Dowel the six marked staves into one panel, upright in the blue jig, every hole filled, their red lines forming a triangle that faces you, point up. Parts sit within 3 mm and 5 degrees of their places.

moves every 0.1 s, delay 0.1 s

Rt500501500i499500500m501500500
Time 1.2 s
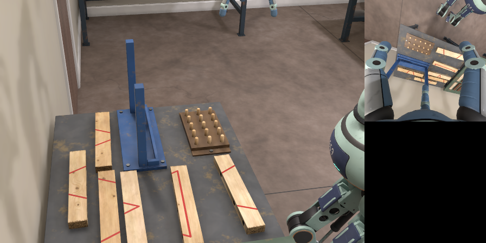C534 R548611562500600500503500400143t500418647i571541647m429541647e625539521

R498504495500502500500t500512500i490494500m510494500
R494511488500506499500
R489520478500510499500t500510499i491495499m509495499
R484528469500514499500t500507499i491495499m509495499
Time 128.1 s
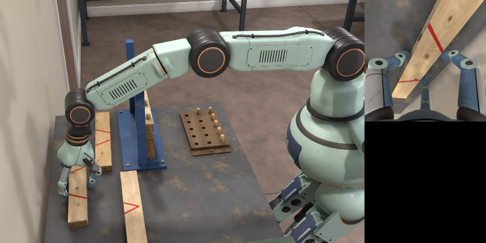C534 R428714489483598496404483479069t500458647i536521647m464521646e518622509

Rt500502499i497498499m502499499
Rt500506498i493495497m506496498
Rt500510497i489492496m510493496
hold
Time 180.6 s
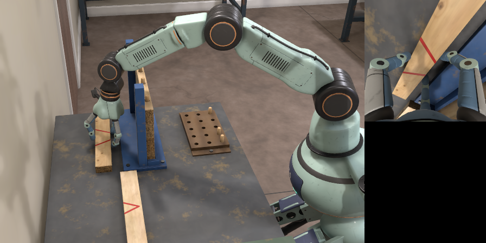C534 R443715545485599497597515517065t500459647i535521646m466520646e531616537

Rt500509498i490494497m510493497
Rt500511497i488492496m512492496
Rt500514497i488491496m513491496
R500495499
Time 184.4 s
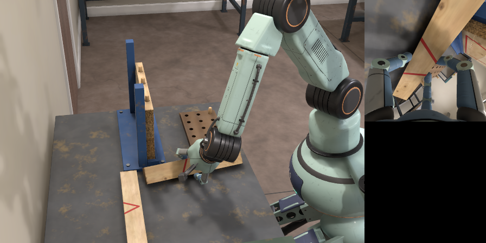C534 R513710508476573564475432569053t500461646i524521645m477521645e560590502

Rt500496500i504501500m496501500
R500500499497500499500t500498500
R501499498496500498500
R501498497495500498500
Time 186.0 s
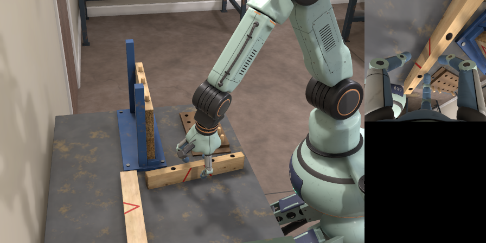C534 R515704501491598520467478592060t500459646i528523645m471522645e572579518

R493505513485500495500t500499500i505498501m495499501
R497514503i503499501
R501516498m498499500
R501513498
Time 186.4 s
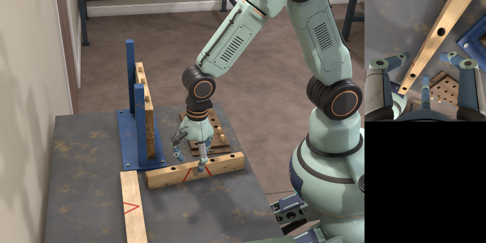C534 R513706506499600500466500594067t500458646i535521646m465521646e570579523

R501507500m499500500
R500502500
R500500500
hold
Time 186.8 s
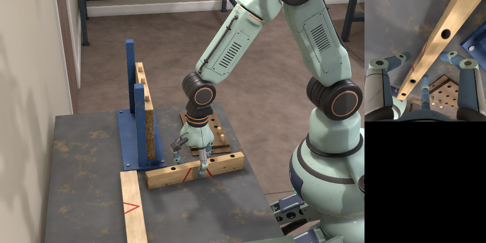C534 R513710505499600500466500594068t500458646i536522647m464521646e568580522

Rt500505500i495496500m505497500
Rt500511500i490493500m510494500
Rt500511500i490493500m510494500
Rt500511500i489494500m510494500
Rt500511500i489494500m510494500
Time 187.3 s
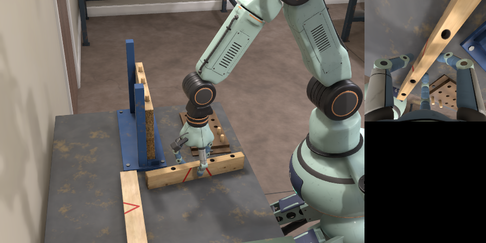C534 R513710505499600500466500594049t500467646i528516647m472516646e568580522

Rt500511500i495497499m509495500
Rt500499500m501499499
Rt500501498i495496496m504497497
Rt500506496i489492494m508493494
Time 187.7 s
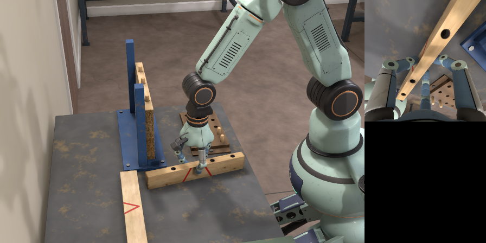C534 R513710505499600500466500594033t500476647i521513647m480513647e568580522

Rt500509496m509494495
R500498500t500510496i491493496m509494496
R500490501t500511496i494494498m506495498
R499479503500498500500t500510497i493494497m506494498
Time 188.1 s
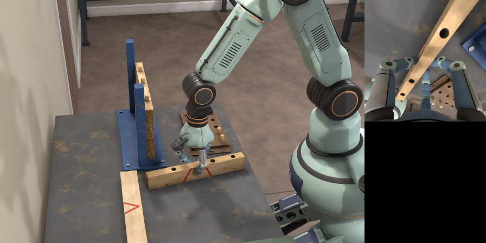C534 R513709505499600500466500594025t500475646i514510643m486510643e568580522

R495471510500491500500i494494497m504495498
R491468519500483500500
R487466527500477500500
R485465531500475499500t500511496i497493497m503495497
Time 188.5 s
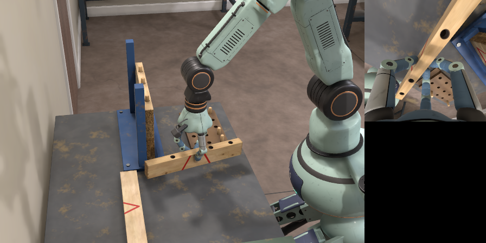C534 R511698510499600500453500588022t500475646i512510644m487510643e575577525

R484465533501473499500
R484467533501472500500
R484467533501472500500
R484466533501472500500
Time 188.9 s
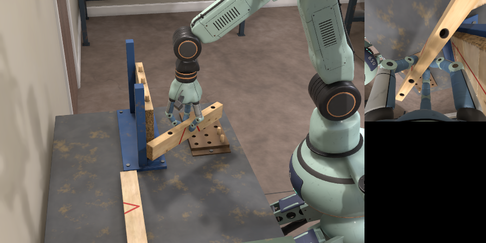C534 R504683524500600500422500563022t500475646i512510643m488510643e579575528

R484466533500472500500
R483467533500472500500i498492497m502494498
R482467533501472500500
R482468533501473500500
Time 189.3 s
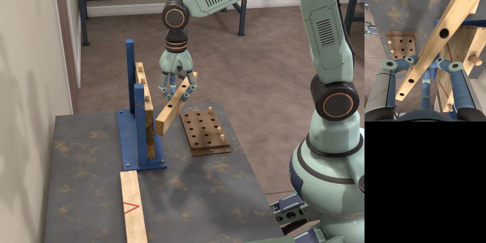C534 R497668539499600499403500525022t500475646i512510643m488510643e579575530

R483470531501476500500
R486475526501480500500
R489481519500485500500t500510496i495495497m504495498
R493487512500490500500
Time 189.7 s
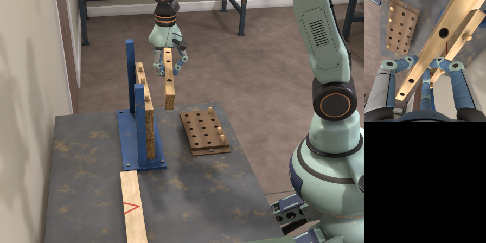C534 R490656552500600500401500490022t500475646i512510643m488510643e574577533

R496493506501495500500
hold
hold
hold
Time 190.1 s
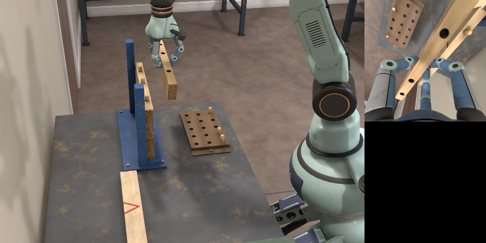C534 R488652555500600500402500480022t500475646i511510643m488510643e572578534

R491498498500500499500i497494498
R481497496500500498500
R474497495500500497500
R472497494501500497500
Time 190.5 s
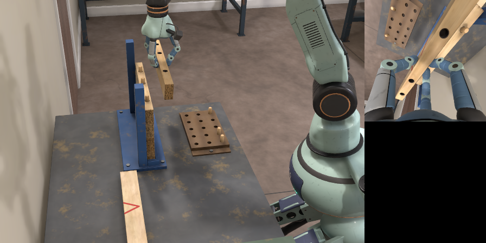C534 R484652554501600500402501480022t500475646i511510643m488510643e568580535

R475499494501499497500
R479502495
R486506498
R494510499
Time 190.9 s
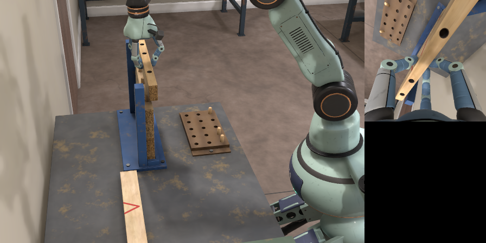C534 R473651552506600501402506480022t500475646i511510643m488510643e556588536

R498511499
R500511500
R500510500i497493497
R500508500
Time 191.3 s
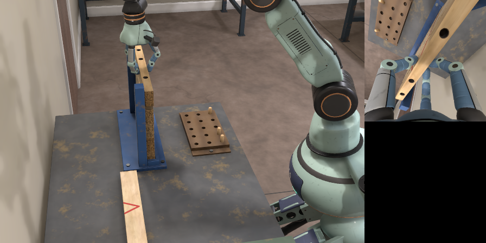C534 R472656551506600501402506479022t500475646i511510643m488510643e554589536

R500504500
R500501501
R500499501
hold
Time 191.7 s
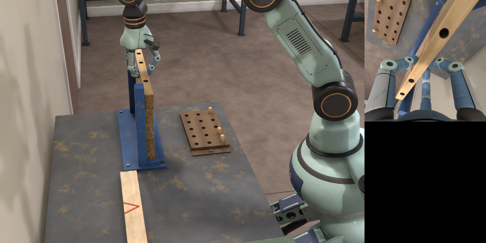C534 R472659552505600501402505479021t500475646i511510643m488510643e554589536

hold
hold
R500500500t500508497i498495498m502496498
Rt500503499i499498499m501498499
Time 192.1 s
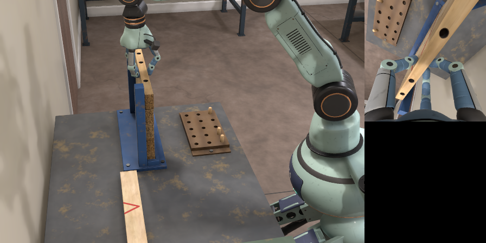C534 R472659552505600501402505480022t500475646i511510643m488510643e554589536

Rt500499500i501500500m499501500
Rt500497500i503502500m497502500
Rt500495499i505502500m495502500
Rt500495500i511504502m490504502
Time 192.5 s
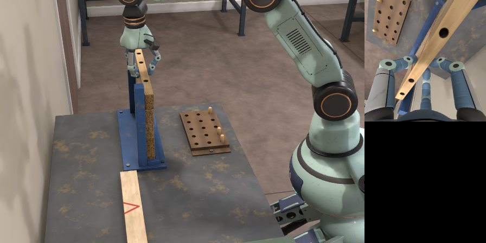C534 R471659552505600501402505480028t500471646i514512643m486512643e554589536

Rt500499500i511503503m490503503
Rm492502503
Ri505501502
Rm497501501
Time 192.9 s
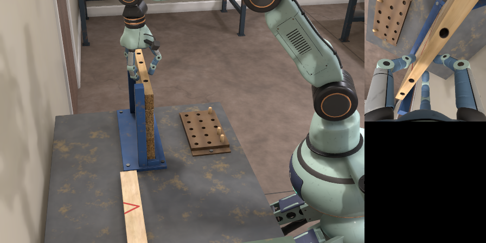C534 R472659552505600501402505479042t500470646i524514646m476514646e554589536

R500499500
R500498500
R500496500
R500488500
R501480501
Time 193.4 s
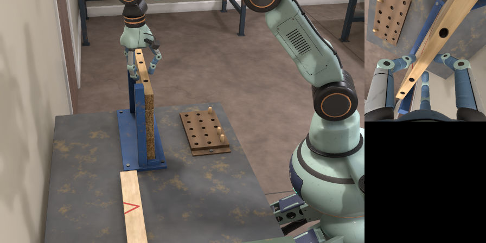C534 R472657552505600501402506479044t500470646i525514647m474515646e554589536

R505479502500498500500
R511482505499496500500
R523490510499490500500
R533499515500485501500
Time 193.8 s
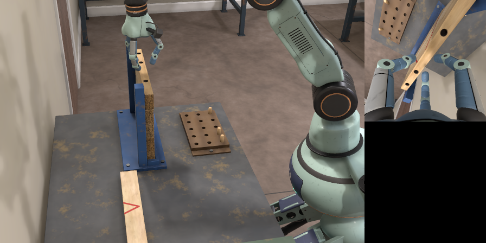C534 R474649553505600501403505477044t500470646i525514647m474515647e557587536

R538511518500481502500
R539521520499478501500
R536528520499477500500
R533532519499477500500
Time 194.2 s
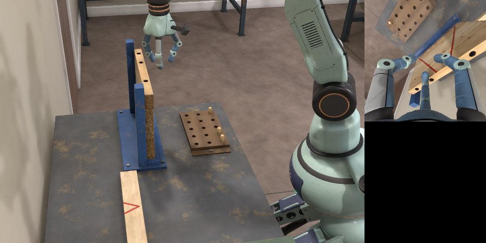C534 R491655561503600501415502447044t500470646i525515647m474515647e573578535

R532535518499477501500
R531535518500477501500
R531534519500477500500
R531534519500477500500
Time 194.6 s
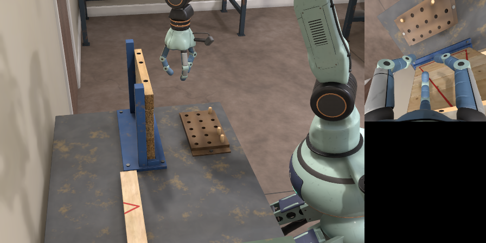C534 R503668569501600500435501424044t500470646i525515647m474515647e578576535

R530535518500477501500
R530535517500477501500
R530535518501478500500
R529535518501479500500
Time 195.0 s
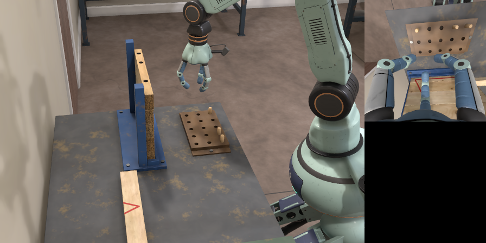C534 R518686578500600499469499405044t500470646i525515647m474515647e579575538

R525535514500482500500
R518532511501486501500
R510525506501492500500
R503517502
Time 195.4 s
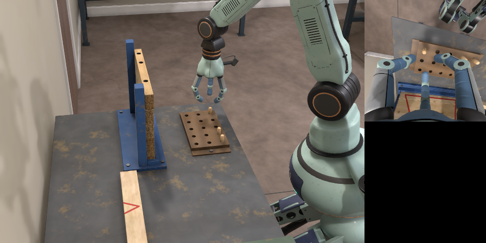C534 R527699583499600499491499400044t500470646i525515647m474515647e576577541

R500510500
hold
hold
hold
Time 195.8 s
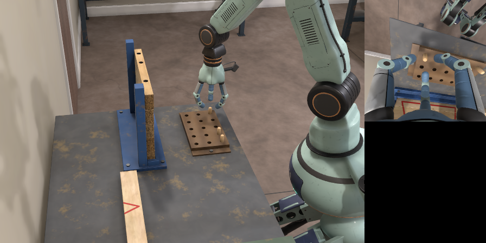C534 R528704584500600500493500400044t500470646i525515647m474515647e573578543

R501508500t500512500i489494500m510494500
R501515500
R500514500t500512500i489494500m511494500
R500510500t500508500m510494500
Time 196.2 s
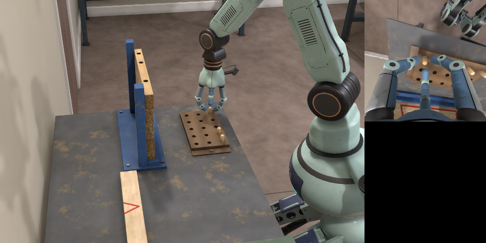C534 R528708584500600500493500400025t500480647i517510647m482511647e572579545

R501506500i495497500m505497500
Ri498499499
Rt500504498i493496497m505497497
Rt500501499i499499499m501499499
